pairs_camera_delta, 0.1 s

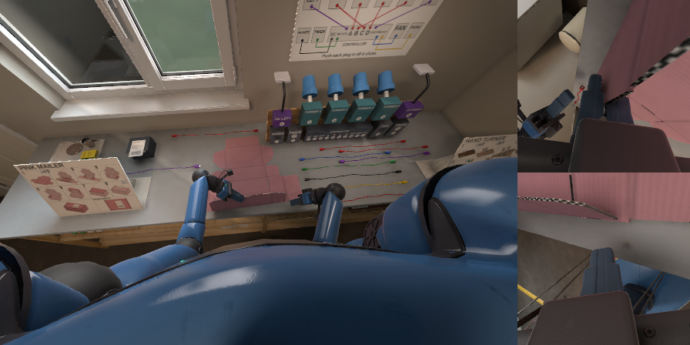R 170 149 852, -61 31 73, 78 4 63, 0. L -89 130 861, 73 49 47, -17 -54 82, 7. Base. Camera 886, 0 -48 -88

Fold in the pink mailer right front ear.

R: position x=-21 y=+5 z=+2 rotation rx=+0.1 ry=+0.0 rz=+0.0 grip=+1 | L: position x=+2 y=+10 z=-9 rotation rx=+9.0 ry=-0.9 rz=+0.5 grip=-7 | base forward=+0 left=+0 turn_left=+0.0
